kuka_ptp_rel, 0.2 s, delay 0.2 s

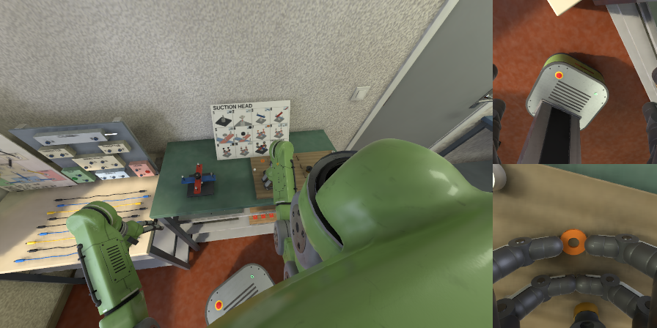R joints 35 -26 62 70 129 135 18, 373 -405 16, 0 0 -100, 24 97 0, 16, tips 18 -16 131, 18 15 131, -18 7 130, -18 -6 130. L joints -1 -33 79 64 124 142 -116, 435 190 70, 0 0 -100, 48 -88 0, 126, tips 18 74 147, 18 -74 147, -18 -74 147, -18 74 147. Torso joints 746. Base. Head -35 52. Camera 94 -44 737, 51 -36 -78, -57 -82 0

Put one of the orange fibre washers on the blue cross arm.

R: PTP_REL {A1 -0.19, A2 -0.85, A3 2.23, A4 -0.10, A5 -1.66, A6 2.34, A7 -1.47}
R: GRIP(0.8)
L: PTP_REL {A1 0.02, A2 -0.08, A3 0.02, A4 0.07, A5 0.01, A6 -0.01, A7 -0.01}
